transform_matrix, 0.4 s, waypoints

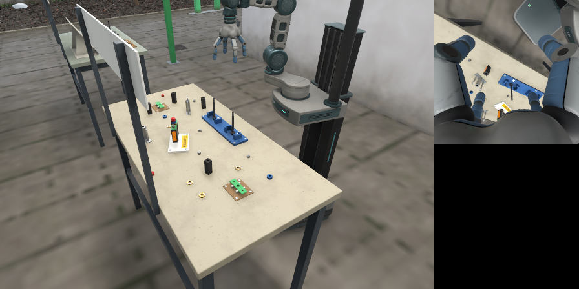R 384 -163 275, 0 0 -100, 0 100 0, 144, tips 0 -81 158, 82 0 158, 0 82 158, -82 0 158. Base. Camera 858 1211 732, -22 -78 -58, -96 29 -2
matrix: -1.000 0.000 0.000 0.384 0.000 1.000 0.001 -0.163 0.000 0.001 -1.000 0.275; gripper: 0.144; thumb: 0.000 -0.081 0.158; index: 0.082 0.000 0.158; middle: 0.000 0.082 0.158; ring: -0.082 0.000 0.158
base: 0.000 0.000 0.000

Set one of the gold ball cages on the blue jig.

gripper: 0.113; thumb: 0.000 -0.063 0.158; index: 0.065 0.000 0.158; middle: 0.000 0.065 0.158; ring: -0.065 0.000 0.158
